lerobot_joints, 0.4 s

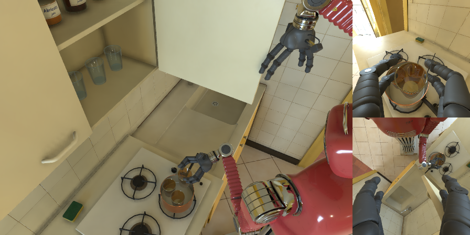R joints 160 -8 -117 47 -16 115 145, 321 62 1778, 0 0 -100, 0 100 0, 126, tips 18 -74 147, 18 74 147, -18 74 147, -18 -74 147. L joints 2 -8 -6 114 102 106 -23, 355 386 1201, -5 91 -42, 100 6 0, 56, tips 18 36 147, 18 -36 147, -18 -38 147, -18 39 147. Torso joints 760. Camera -200 576 2232, 66 -18 -73, -27 -96 0
{"right_j1.pos": 159.6, "right_j2.pos": -8.1, "right_j3.pos": -116.9, "right_j4.pos": 47.3, "right_j5.pos": -16.0, "right_j6.pos": 115.3, "right_j7.pos": 145.4, "right_grip.pos": 100, "right_thumb_x.pos": 18.4, "right_thumb_y.pos": -73.8, "right_thumb_z.pos": 146.7, "right_index_x.pos": 18.4, "right_index_y.pos": 73.6, "right_index_z.pos": 146.7, "right_middle_x.pos": -18.4, "right_middle_y.pos": 73.6, "right_middle_z.pos": 146.7, "right_ring_x.pos": -18.4, "right_ring_y.pos": -73.6, "right_ring_z.pos": 146.7, "left_j1.pos": 2.0, "left_j2.pos": -7.5, "left_j3.pos": -6.4, "left_j4.pos": 114.4, "left_j5.pos": 101.9, "left_j6.pos": 106.3, "left_j7.pos": -22.7, "left_grip.pos": 44, "left_thumb_x.pos": 18.4, "left_thumb_y.pos": 35.9, "left_thumb_z.pos": 146.8, "left_index_x.pos": 18.4, "left_index_y.pos": -35.8, "left_index_z.pos": 146.6, "left_middle_x.pos": -18.4, "left_middle_y.pos": -38.4, "left_middle_z.pos": 146.6, "left_ring_x.pos": -18.4, "left_ring_y.pos": 38.6, "left_ring_z.pos": 146.6, "t1.pos": 760.2}

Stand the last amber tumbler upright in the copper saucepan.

{"right_j1.pos": 159.6, "right_j2.pos": -8.1, "right_j3.pos": -116.9, "right_j4.pos": 47.3, "right_j5.pos": -16.0, "right_j6.pos": 115.3, "right_j7.pos": 145.4, "right_grip.pos": 100, "right_thumb_x.pos": 18.4, "right_thumb_y.pos": -73.8, "right_thumb_z.pos": 146.7, "right_index_x.pos": 18.4, "right_index_y.pos": 73.6, "right_index_z.pos": 146.7, "right_middle_x.pos": -18.4, "right_middle_y.pos": 73.6, "right_middle_z.pos": 146.7, "right_ring_x.pos": -18.4, "right_ring_y.pos": -73.6, "right_ring_z.pos": 146.7, "left_j1.pos": 3.0, "left_j2.pos": -8.8, "left_j3.pos": -3.1, "left_j4.pos": 101.8, "left_j5.pos": 103.0, "left_j6.pos": 106.5, "left_j7.pos": -9.5, "left_grip.pos": 44, "left_thumb_x.pos": 18.4, "left_thumb_y.pos": 35.6, "left_thumb_z.pos": 146.8, "left_index_x.pos": 18.4, "left_index_y.pos": -35.5, "left_index_z.pos": 146.7, "left_middle_x.pos": -18.4, "left_middle_y.pos": 1.6, "left_middle_z.pos": 133.6, "left_ring_x.pos": -18.4, "left_ring_y.pos": -1.4, "left_ring_z.pos": 133.6, "t1.pos": 760.0}
